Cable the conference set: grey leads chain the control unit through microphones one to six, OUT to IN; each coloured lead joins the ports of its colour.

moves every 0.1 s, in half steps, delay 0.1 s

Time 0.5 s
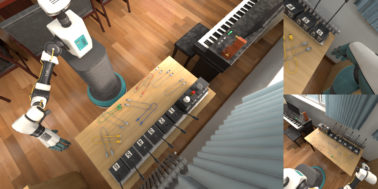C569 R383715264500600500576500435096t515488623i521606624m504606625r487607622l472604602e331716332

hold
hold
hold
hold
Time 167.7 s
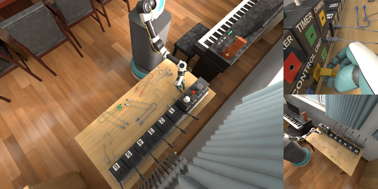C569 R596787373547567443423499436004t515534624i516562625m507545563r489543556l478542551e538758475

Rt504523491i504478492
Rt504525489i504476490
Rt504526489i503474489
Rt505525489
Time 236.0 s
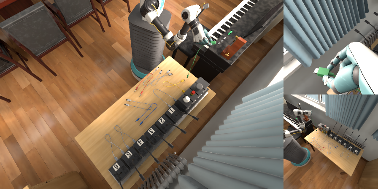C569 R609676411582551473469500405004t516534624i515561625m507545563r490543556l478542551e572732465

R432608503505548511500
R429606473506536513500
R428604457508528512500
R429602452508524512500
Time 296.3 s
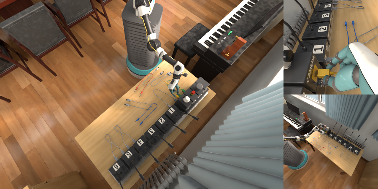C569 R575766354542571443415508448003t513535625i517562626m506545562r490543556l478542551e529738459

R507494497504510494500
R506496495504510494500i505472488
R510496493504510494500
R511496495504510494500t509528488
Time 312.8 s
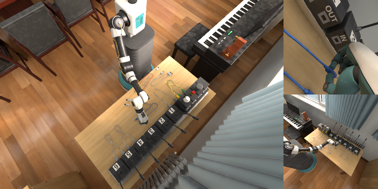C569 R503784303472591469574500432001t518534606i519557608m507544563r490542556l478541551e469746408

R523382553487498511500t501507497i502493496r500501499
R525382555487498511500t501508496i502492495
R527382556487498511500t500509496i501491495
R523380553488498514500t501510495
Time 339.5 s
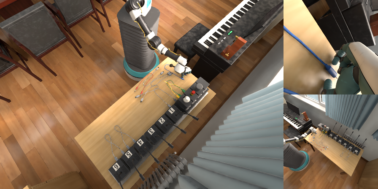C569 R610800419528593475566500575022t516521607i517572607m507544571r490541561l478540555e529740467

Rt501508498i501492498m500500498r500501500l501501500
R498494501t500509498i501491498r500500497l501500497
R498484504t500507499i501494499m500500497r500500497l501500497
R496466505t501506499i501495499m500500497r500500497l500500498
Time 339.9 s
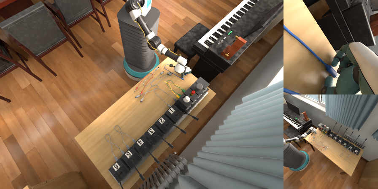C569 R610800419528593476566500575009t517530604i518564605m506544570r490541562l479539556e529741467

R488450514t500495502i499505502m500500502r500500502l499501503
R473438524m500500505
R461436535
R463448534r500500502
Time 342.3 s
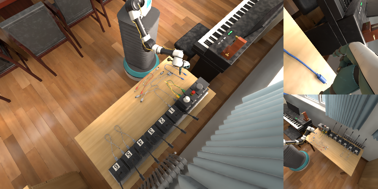C569 R603785425528593475566500575070t516490624i515605624m506544574r490540566l479539559e518750469

hold
R496494501499502498500t499508501i500493502
R484490495499508498500t500513501i500488501
R464486481499520498500t500514501i500489500
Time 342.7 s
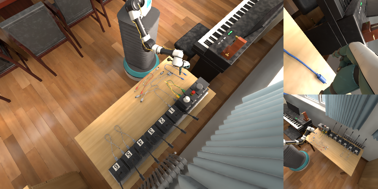C569 R602785425528593475567500574061t515495624i515597626m506544574r490540566l479539559e516751469

R437476467498536497500i500492499
R414470453495548496500i500490499
R400466447495556496500t500503498i500488500
R394466443495560496500t500508499i500488500
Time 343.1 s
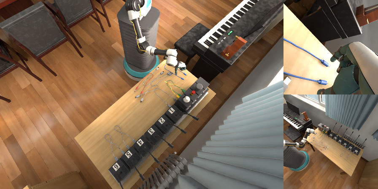C569 R587780416521591466585500553043t515505625i515582625m506544574r490540566l479539559e499755465

R393472442493562497500t500511500i500488500
R393478442493562497500t500512500i500493500
R392484440492562499500t500510500i500495500
R394488439493562500500t500509500i500497500
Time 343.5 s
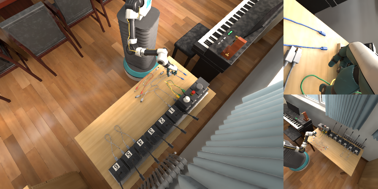C569 R566776404507590456599500515024t515519624i516571625m506544574r490540566l479539559e475753460

R393490437493564500500t500501499i500495499
R395494438493562500500t500499500i500499500
R395498438493562500500t500502500i500498500
R395502438492562503500t501511498i501491498m500500498r500500498l500500498
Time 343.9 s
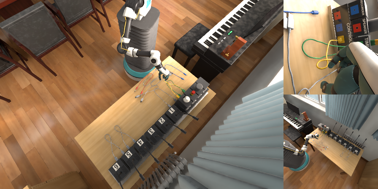C569 R546775391488587453597500475020t515521624i516569625m506544574r490540566l479539559e458743456

R391504435492564503500t500501500i499500500m500500501r500500501l500500501
R394506436494564505500t499500501m500500501l500500501
R393508434494564505500i499505501l500500501
R393512434495564506500
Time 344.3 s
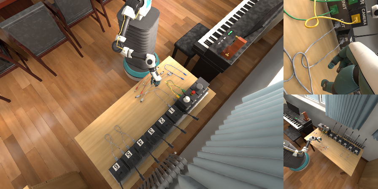C569 R525777379467585459578500438017t515524625i515568625m507544574r490540566l479539560e451736453

R394514436495562506500
R402516440496558505500
R416518449496550505500
R435520461498540504500
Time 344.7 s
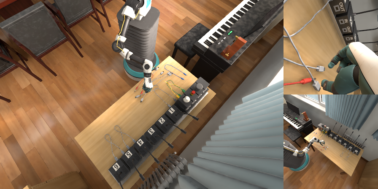C569 R505780367451583472549500413016t515525625i515568625m507544574r490540566l479539560e454736452

R462520478500524503500
R484516492
R497510500498504501500
hold
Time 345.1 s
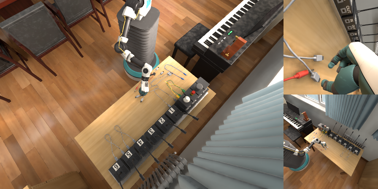C569 R500784364447582477539500408016t515525625i515568625m507544574r490540566l479539560e458740453

hold
R500494503
hold
hold
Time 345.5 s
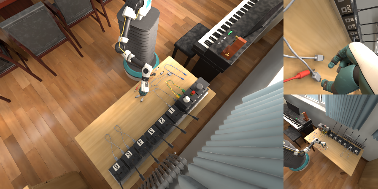C569 R500784364447582477539500408016t515525625i515568625m507544574r490540566l479539560e458740454

R494502499500498500500
R488510497500496500500
R477524492500494500500
R470534490500492500500
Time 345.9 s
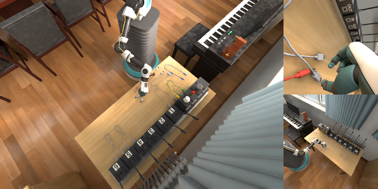C569 R498786363448582476541500409016t515525625i515568625m507544574r490540566l479539560e456740454

R471540491
R479538495500496500500
R490528500
R498516501500498500500
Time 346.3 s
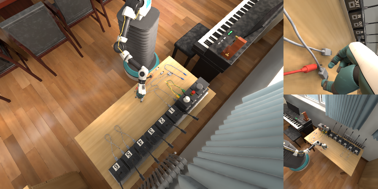C569 R493794361448582475544500410016t515525625i515568625m507544574r490540566l479539560e455741455

R501506502
hold
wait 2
Rt500507499i500496500
hold
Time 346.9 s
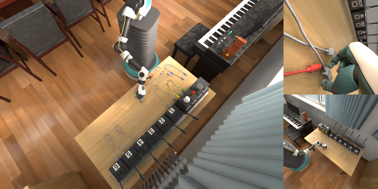C569 R494795361449582475544500410016t515525625i515568625m507544574r490540566l479539560e456742456

Rt500506500i500496500
Rt500503500i500496500
Rt500503500i500496500
Rt500504500i500495500
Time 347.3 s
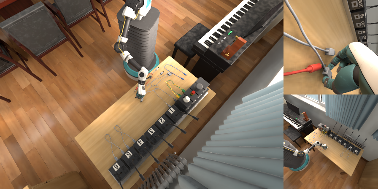C569 R494795361449582475544500410007t515532624i515563625m507544574r490540566l479539560e456742456

Rt501506498i501494498r500500499
Rt502515495i503485495m500500497r500500497l500500498
Rt503523490i504477490l501500497
Rt503524490i504477490m500500497r500500497
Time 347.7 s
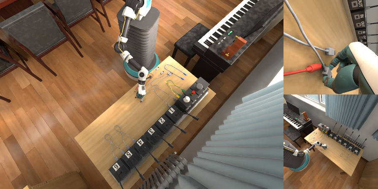C569 R494795361449582475544500410004t515534624i516561625m507544573r490540564l479539559e456742456

R500492503i504476490m500500497r500500497l501501497
R501480502m500500497
R508464504500498500500t503523491m500500497r500500497l500500498
R523438508498492504500t508521492i491478489m500500497l500500498
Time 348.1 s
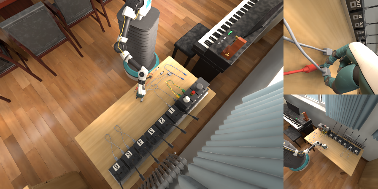C569 R494793361449582475544500410000t510538622i530556624m507544569r491540561l479540555e455740455

R545412512496484508500t509519493i489483492m500500497r499500497l500500498
R562404517494478509500i492480491m500500497l500501498
R572404517494474509500t511521492i499476489m500500497r500501498l500501498
R577408518494472509500
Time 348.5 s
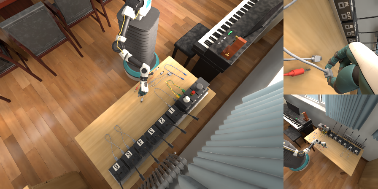C569 R502778363448579467554500416000t507537622i519561626m507544565r490540558l479540553e453734451

R580410518493472510500t509522492i503474489m500501498r500501499l500501499
R583412519493472510500t507524491i505474489r499501499l500501499
R580412518493472510500t505524491
R580412518490472510500t504525490r500501499
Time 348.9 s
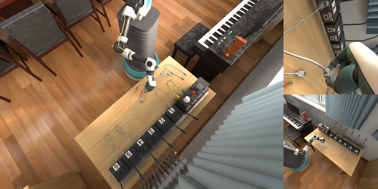C569 R518762365451574454568500427003t508534624i516560625m507545563r490542557l478542551e461737450

R580414518490470510500
R581414520489470508500
R577416518490472507500t507524491r500501500
R563430516492478506500
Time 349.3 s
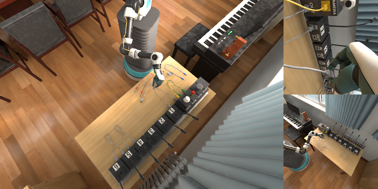C569 R533746368456568440581500441002t503535622i516559625m507545562r490542556l478542551e475742450

R545448512494484505500
Rt509523492
R506488505
hold
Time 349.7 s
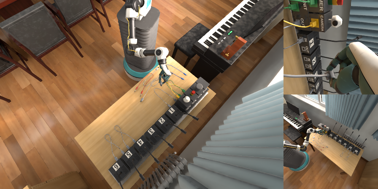C569 R541738370460564434586501449000t500536621i516558625m507545562r490543556l478542551e482743451

hold
Rt511522493
hold
hold
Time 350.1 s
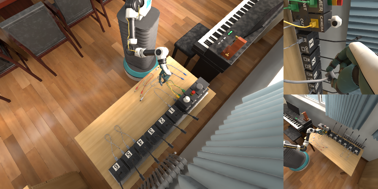C569 R541737370461564434586501449000t497537621i516555624m507545562r490543556l478542551e482743451

Rt521524493
hold
hold
hold
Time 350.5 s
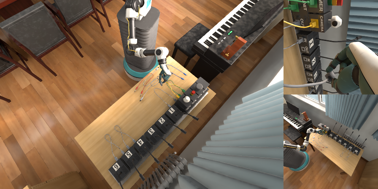C569 R541738370461564434586501449000t498536621i517555624m507545562r490543556l478542551e482743451

hold
B500499500
Rt516526492 B500495499
B501490498
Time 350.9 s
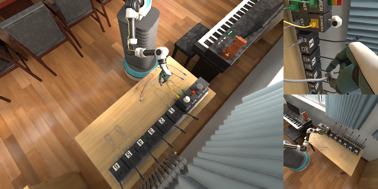C569 R541737370461564434586501449000t500535622i517555624m507545562r490543556l478542551e481743450

B501484497
R498498497 B501478497
B501472496
B502468495
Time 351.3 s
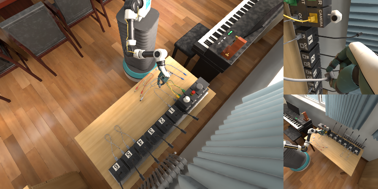C569 R536737362460564435586501448000t499535622i517555624m507545562r490543556l478542551e477743442

B502463494
Rt515526491 B502460494
B502456493
B503452492
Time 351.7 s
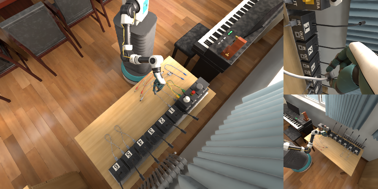C569 R526738348459564435585501447000t499535622i517555624m507545562r490543556l478542551e468743428

Rt514526491 B503448492
B503446492
B503444491
B503443491
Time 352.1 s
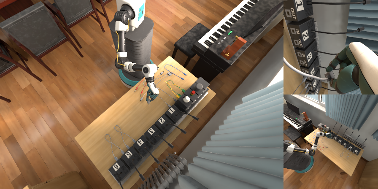C569 R513738327457564436583501445000t499535622i517555624m507545562r490543556l478542551e456743409

B503443491
B502442491
B502442491
Rt513526491 B503443491
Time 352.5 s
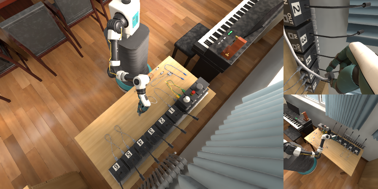C569 R496737306456564437582501443000t499535622i517555624m507545562r490543556l478542551e442743388

B503445491
B503447491
B502450492
B502453493
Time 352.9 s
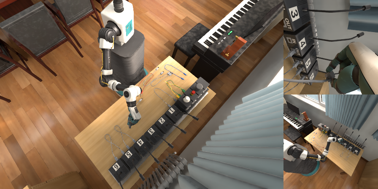C569 R480738285454564439580501440000t497537621i517555624m507545562r490543556l478542551e428743370

B502456493
B503459494
B502464494
B502469495
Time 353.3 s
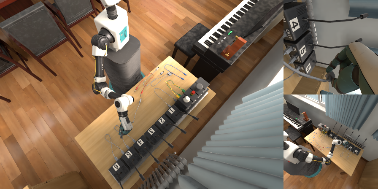C569 R468737269453564439579500439000t496537621i517554624m507545562r490543556l478542551e418743356

Rt516523493 B501474496
B501480497
B501485498
B501490498
